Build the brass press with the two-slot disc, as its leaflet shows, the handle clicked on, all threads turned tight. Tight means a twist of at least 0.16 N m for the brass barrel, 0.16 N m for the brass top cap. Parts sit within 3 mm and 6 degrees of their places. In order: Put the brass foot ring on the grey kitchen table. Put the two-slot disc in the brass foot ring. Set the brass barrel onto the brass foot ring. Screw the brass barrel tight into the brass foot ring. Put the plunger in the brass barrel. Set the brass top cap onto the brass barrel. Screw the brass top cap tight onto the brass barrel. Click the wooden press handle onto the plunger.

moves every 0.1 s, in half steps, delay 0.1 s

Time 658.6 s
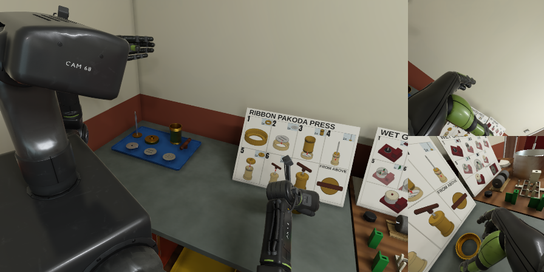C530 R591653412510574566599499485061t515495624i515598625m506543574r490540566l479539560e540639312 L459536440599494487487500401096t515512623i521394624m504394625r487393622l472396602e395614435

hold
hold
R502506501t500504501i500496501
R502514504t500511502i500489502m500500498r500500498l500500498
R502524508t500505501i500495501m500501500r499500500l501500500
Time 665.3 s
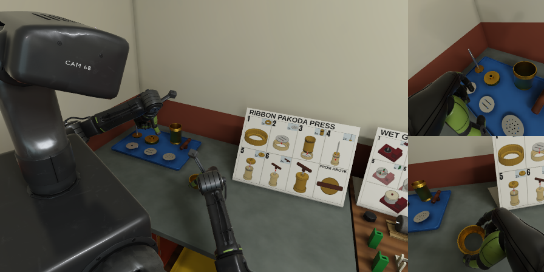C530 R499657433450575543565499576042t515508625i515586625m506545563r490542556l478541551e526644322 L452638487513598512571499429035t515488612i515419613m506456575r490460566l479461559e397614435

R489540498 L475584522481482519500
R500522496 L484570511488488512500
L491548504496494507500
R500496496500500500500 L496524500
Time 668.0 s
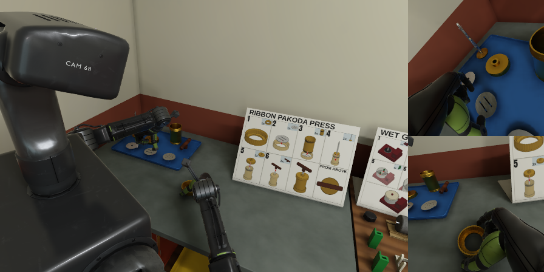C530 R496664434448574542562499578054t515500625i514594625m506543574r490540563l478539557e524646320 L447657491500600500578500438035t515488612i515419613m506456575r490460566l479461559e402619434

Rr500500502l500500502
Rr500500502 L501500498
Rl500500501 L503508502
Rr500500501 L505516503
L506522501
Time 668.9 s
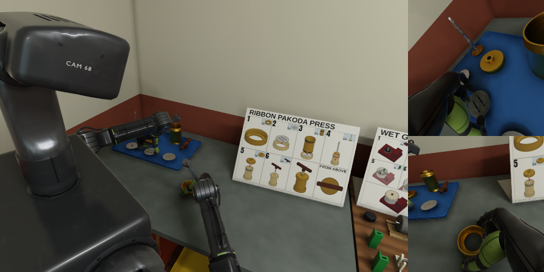C530 R496664434448574542562500578055t515500625i514594625m506544574r490540566l479539559e524646320 L448664492500600500578500438035t515488612i515419613m506456575r490460566l479461559e404621433

L501498498
hold
Lt500500499i500501498
Lt501495495i501504495
Li501504495
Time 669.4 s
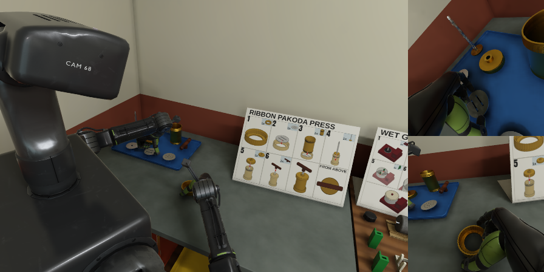C530 R496664434448574542562500578055t515500625i514594625m506544574r490540566l479539559e524646320 L448664492500600500578500438033t516487610i516420611m506456575r490460566l479461559e404621433

Li501504497
Lt500500499i499500500
Lt500496499i500504499m500500497r500499498l500500499
Lt500498500i500502500m500500499r500500499l500500501
Lt500497499l501500500
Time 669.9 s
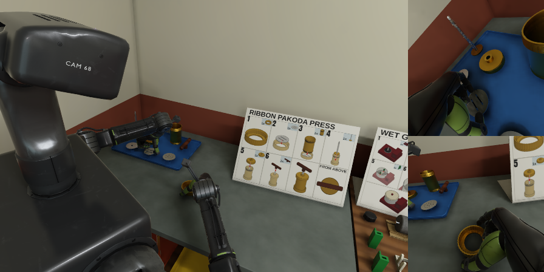C530 R496664434448574542562500578055t515500625i514594625m506544574r490540566l479539559e524646320 L448664492500600500578500438025t516481606i516425607m506456573r490460565l479461559e404621433

Lt500497499i500503499m500500498r500500498l500500498
Lt501500500i500500501m500500501r500500501l501500500
Lt500501500i500499500l500500501
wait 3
L501486498t499506504i499493505
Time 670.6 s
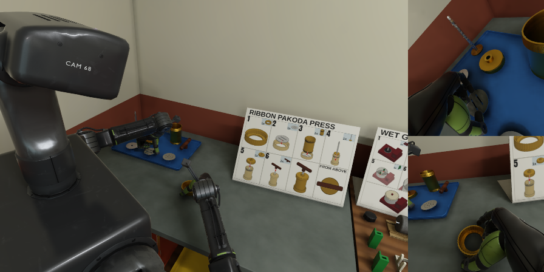C530 R496664434448574542562499578055t515500625i514594625m506544574r490540566l479539559e524646320 L448664492500600500578500438025t516480606i516425607m506456574r490460566l479461560e404621433

L501476498t499507505
L500480496
L500490496
hold
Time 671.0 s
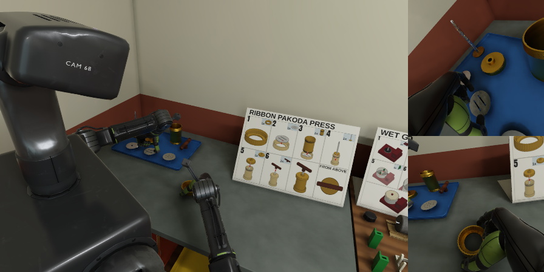C530 R496664434448574542562499578055t515500625i514594625m506544574r490540566l479539559e524646320 L448661492500600500578500438035t515487611i515418612m506456574r490460566l479461560e404620434

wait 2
L498504499
L498510499
L498514499
L498512499
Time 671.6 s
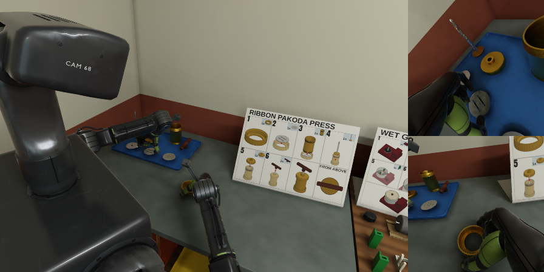C530 R496664434448574542562500578055t515500625i514594625m506544574r490540566l479539559e524646320 L448663492500600500578500438035t515487611i515418612m506456574r490460566l479461560e404621434

L499506497
hold
hold
Lt501495495i501505495
hold
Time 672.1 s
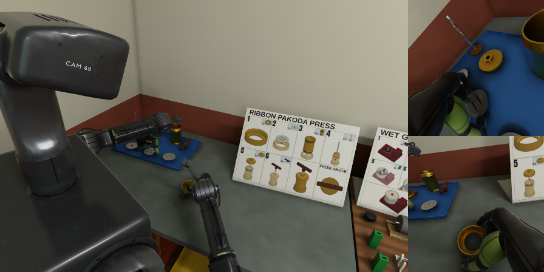C530 R496664434448574542562499578055t515500625i514594625m506544574r490540566l479539559e524646320 L448664492500600500578500438034t516487610i516419612m506456574r490460566l479461560e404622433

Li500503498
Lt499501502i500501501r500500499l500500499
Lt499499503i500505501m500500497r500500497l500500497
hold
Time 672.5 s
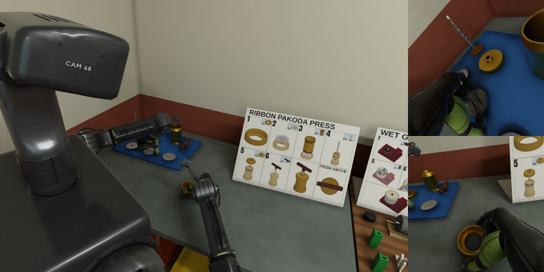C530 R496664434448574542562499578055t515500625i514594625m506544574r490540566l479539559e524646320 L448664492500600500578500438031t516485609i516421610m506456574r490460565l479461559e404621433

Lt500497499i500504498m500500497r500500497
Lt500496498m500500497r500500497l501499498
Lm500500497l501499498
Lm500500497r500500497l501499498
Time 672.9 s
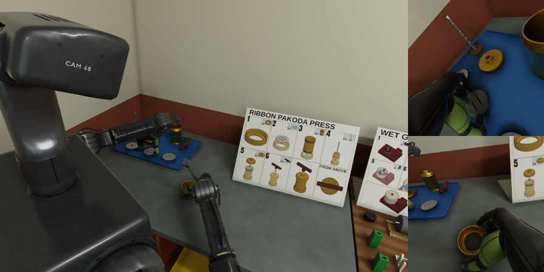C530 R496664434448574542562500578055t515500625i514594625m506544574r490540566l479539559e524646320 L448664492500600500578500438031t516485609i516421609m506456569r490460562l479460556e404622433

Lm500500497l500500498
hold
Lm500499498r499499498l500499498
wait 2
R508470491 L499474497
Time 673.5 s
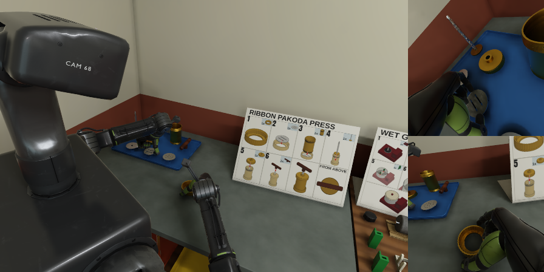C530 R496664434448574542562499578055t515500625i514594625m506544574r490540566l479539559e524646320 L448664492500600500578500438032t516485609i516421609m506455566r490459558l479459553e404622433

R520444482e529484499 L501452494500502500500e494478510
R538438469504500505500e542484481 L516440477501514498500
R553448455509498512500 L534440455500528500500
R566466444513498517500 L551454435500540500500
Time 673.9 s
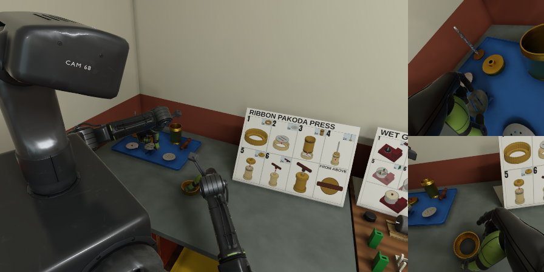C530 R504652428445571544562500578055t515500625i515594625m506544574r490540566l479539559e532644315 L451653488500600500571500430032t516485609i516421609m506455566r490459558l479459553e402617435

R570486442516498519500 L560472424500546500500
R560494452515498518500 L563484419500550500500
R542496465511498513500 L563490419498552499500
R521500480 L562494421498552499500
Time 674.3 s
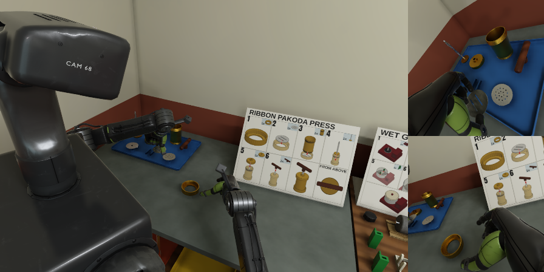C530 R516650418436558550561500579055t515500625i515594625m506544574r490540566l479539559e539645301 L465649471500600501540500408032t516485609i516421609m506455566r490459558l479459553e402619434

R507500492503500502500 L565496420498550499500
R501498498502500501500 L566498418498550499500e523508500
L566500418500552500500
L564504417500552500500
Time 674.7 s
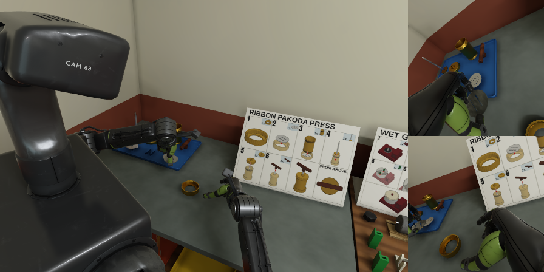C530 R517650417435557550561500579055t515500625i515594625m506544574r490540566l479539559e539645299 L480649453500600500502500400032t516485609i516421609m506455566r490459558l479459553e406621434

L564510417498550499500
L560518424498548499500
L552526433500542500500
L535536454500528500500
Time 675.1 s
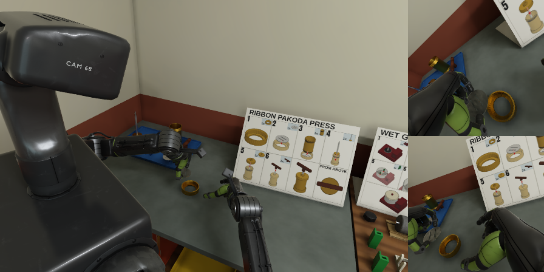C530 R517650417435557550561500579055t515500625i515594625m506544574r490540566l479539559e539645300 L493654437499600500466500406032t516485609i516421609m506455566r490459558l479459553e413626432

L517538475499514497500e497510493
L503524490499506497500
L499506497
hold
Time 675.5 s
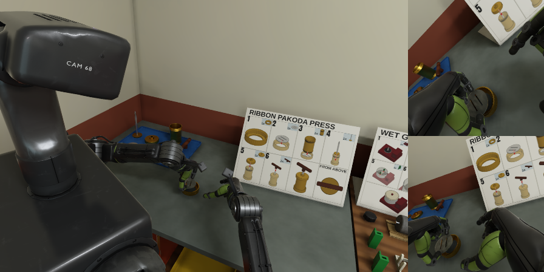C530 R517650417435557550561500579055t515500625i515594625m506544574r490540566l479539559e539645300 L495660434500600500460500408032t516485609i516421609m506455566r490459558l479459553e412627431

hold
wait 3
R498500499
hold
hold
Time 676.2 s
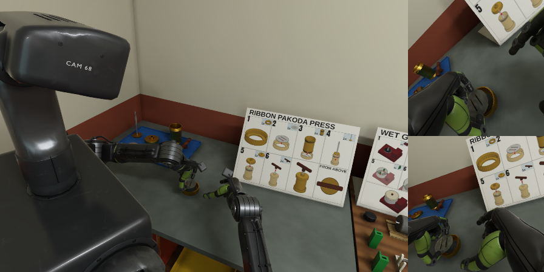C530 R517651417435557550561500579055t515500625i515594625m506544574r490540566l479539559e539645300 L495660434500600500460500408032t516485609i516421609m506455566r490459558l479459553e412627431

hold
L504502500
L510508503
L511510502
L505508499
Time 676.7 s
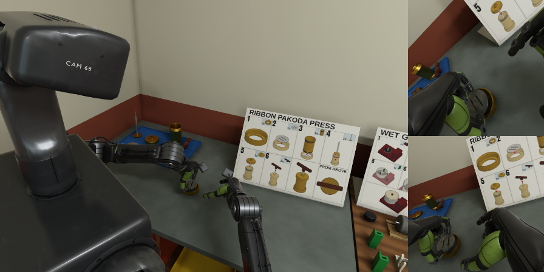C530 R517651417435557550561500579055t515500625i515594625m506544574r490540566l479539559e539645300 L497661435500600500460500408032t516485609i516421609m506455566r490459558l479459553e413628431

L499504497
L499500497
hold
hold
Lt500497499i500503500r500499500
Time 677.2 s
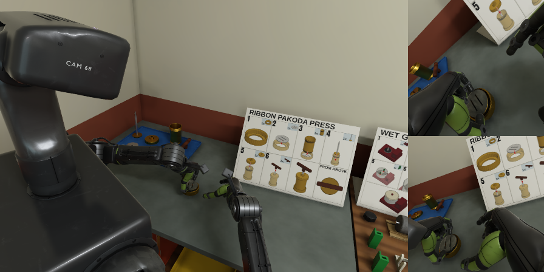C530 R517651417435557550561500579055t515500625i515594625m506544574r490540566l479539559e539645300 L497662435500600500460500408032t516485609i516421609m506455566r490459558l479459553e413628430

Lt500499500i500501500
Lt500501502i500499502r500501500
Lt499503505i499497505r500501500
Lm500500501r500501501l500500501
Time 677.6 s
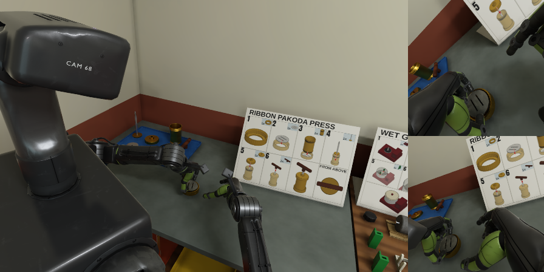C530 R517651417435557550561500579055t515500625i515594625m506544574r490540566l479539559e539645300 L497662435500600500460500408033t515486611i515420611m506455566r490459558l479459553e413628430

Lt500503503m500501504r500500503l500501503
Li500499501m500500505r500500504l500501504
R499498497 Lt500502501m500501505r500500504
Lt499502501r500500502l501501502
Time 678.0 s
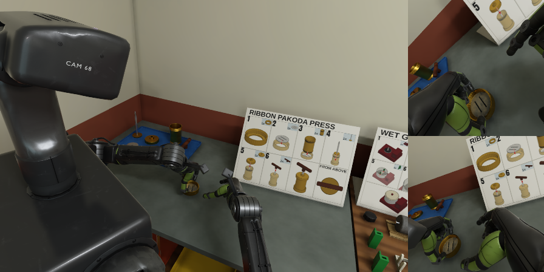C530 R517651417435557550561500579055t515500625i515594625m506544574r490540566l479539559e539645300 L497662435500600500460500408036t515488613i515417614m506456570r490460562l478460556e413628430

L499496497t500502500r500500502
L499496497t500502500
L499492497m500500501r500500502l500500501
L499488497m500500502l500500502
L498480499t500499500
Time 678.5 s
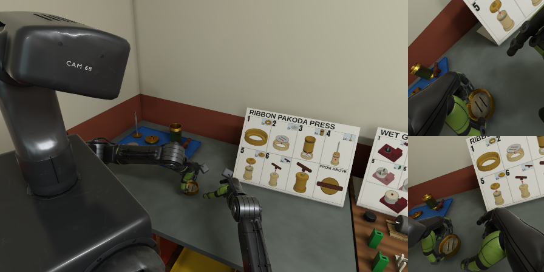C530 R517651417435557550561500579055t515500625i515594625m506544574r490540566l479539559e539645300 L497661435500600500460500408038t515490614i515417614m506457572r490460565l479461558e413628431

L498472499r500500501
L501470498m500500501
L501474498
L499482497
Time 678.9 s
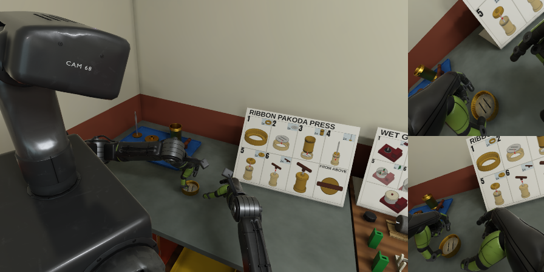C530 R517651417435557550561500579055t515500625i515594625m506544574r490540566l479539559e539645300 L497656435500600500460500408037t515489614i515417614m506457574r490460566l479461559e415626432

hold
hold
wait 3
L499500497
hold
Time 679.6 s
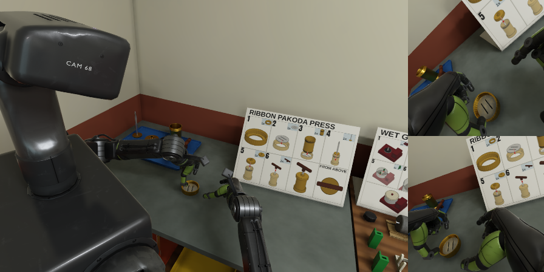C530 R517651417435557550561500579055t515500625i515594625m506544574r490540566l479539559e539645300 L497655435500600500460500408037t515489614i515417614m506457574r490460566l479461559e415626432

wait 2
Lt500501501i500499502m500500501
Lt501505505i502493506m499499511
Lt503512509i503485510m499485535
Lt497518509i504481508m499463547
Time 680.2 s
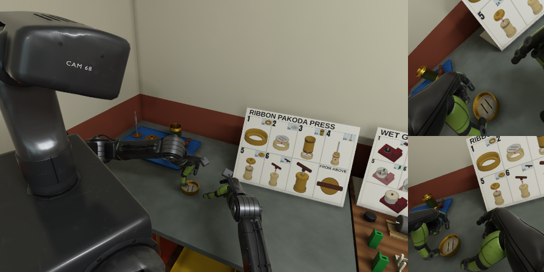C530 R517651417435557550561500579055t515500625i515594625m506544574r490540566l479539559e539645300 L497655435500600500460500408047t516495619i516409621m505456588r490460566l479461559e415626432

Lt500516505i506486504m501442538
Lt500510501i506494500m501456517
Lt501505499i505498500m501472502
Lm501488499
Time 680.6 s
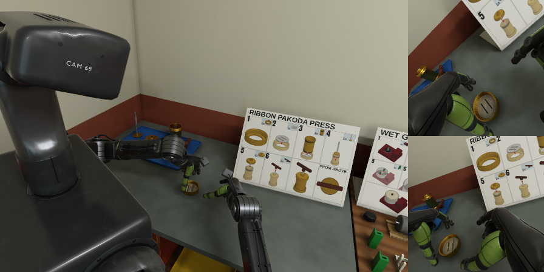C530 R517651417435557550561500579055t515500625i515594625m506544574r490540566l479539559e539645300 L497655435500600500460500408096t516511624i523395624m506401625r490460566l479461559e415626432

hold
Lt500499500i500502500m500501500
L495490516500496500500t500489501i500512500m500512500
L487480544500492500500t500491501i500511500
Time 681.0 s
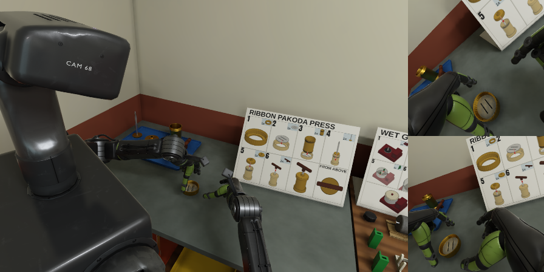C530 R517651417435557550561500579055t515500625i515594625m506544574r490540566l479539559e539645300 L497654436500600500461500408095t516509624i524400626m506399625r490460566l479461559e414626432

L482472569500488500500t499492500m500505500
L477468584500484500500t499495500m500503500
L475466592500484500500t500494501i500501500m500503500
L472464596502484501500t500497500m500501500e483466516
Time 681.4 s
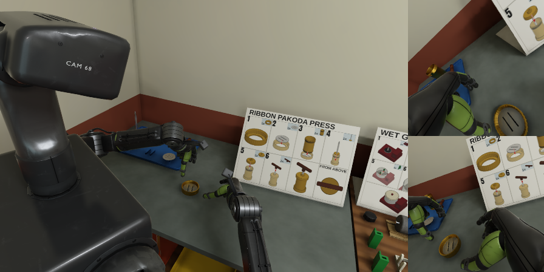C530 R517651417435557550561500579055t515500625i515594625m506544574r490540566l479539559e539645300 L492648455500600499471500404077t515499624i524408625m506407625r490460566l479461559e410620435

L473464594502482501500t500499500i500500501m500501500e491466515
L473462594500482500500
L473464594501482498500
L472464596503482499500i500500499
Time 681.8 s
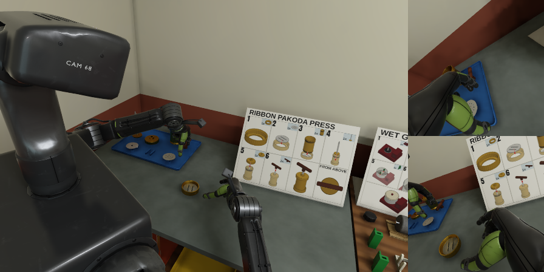C530 R517651417435557550561500579055t515500625i515594625m506544574r490540566l479539559e539645300 L486641476500600499484499401076t515498624i524407626m506407625r490460566l479461559e409614438

L472466596502484501500i500500499
L475468595502484501500
L475470595503482499500
L474472597503482499500
